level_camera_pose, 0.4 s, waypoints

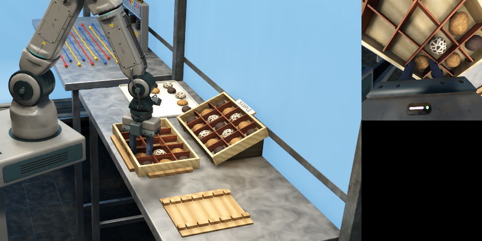R -89 817 1564, 1 100 0, 91 -1 -41, 42. Base. Camera 1706, 2 41 91, 100 -4 0
R478704641501600500591499459042 B500500500

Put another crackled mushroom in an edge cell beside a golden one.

R479692648500600501591500459042
